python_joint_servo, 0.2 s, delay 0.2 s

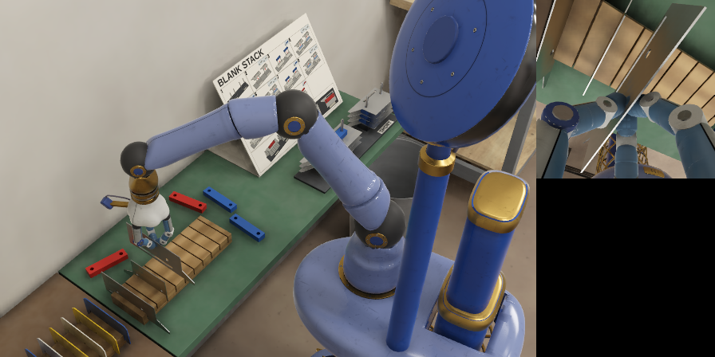R joints -14 29 18 86 -9 66 133, 509 226 155, 0 0 -100, -16 -99 0, 0, tips 0 -7 146, 5 4 145, -5 4 145. Torso joints 516. Base. Camera -226 1026 1379, 34 -63 -70, -88 -47 -1
arm.servo_j([-0.244, 0.512, 0.313, 1.495, -0.160, 1.158, 2.316])
arm.gripper.move(0.000)
arm.move_thumb(0.000, -0.007, 0.146)
arm.move_index(0.005, 0.004, 0.145)
arm.move_middle(-0.005, 0.004, 0.145)
torso.move(0.516)
base.move(0.000, 0.000, 0.000)

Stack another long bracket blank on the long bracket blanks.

arm.servo_j([-0.246, 0.507, 0.313, 1.474, -0.156, 1.187, 2.313])
arm.gripper.move(0.036)
arm.move_thumb(0.000, 0.020, 0.126)
arm.move_index(-0.026, -0.015, 0.115)
arm.move_middle(0.025, -0.015, 0.115)
